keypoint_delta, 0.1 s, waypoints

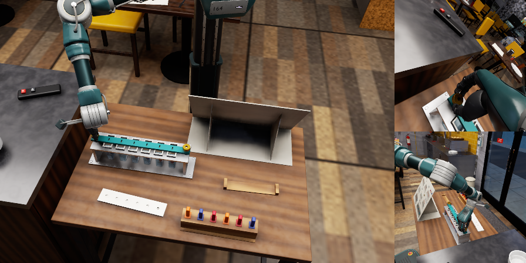R -336 970 826, -1 100 0, -35 -1 94, 20, tips 14 28 124, 24 62 125, 7 63 125, -10 43 56, -22 42 51. Base. Camera 1099, 3 75 66, 100 -4 0

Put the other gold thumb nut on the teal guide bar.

R498501500478499512525499486t504512497i499495499m499495498r500499500l500500500 B500500500
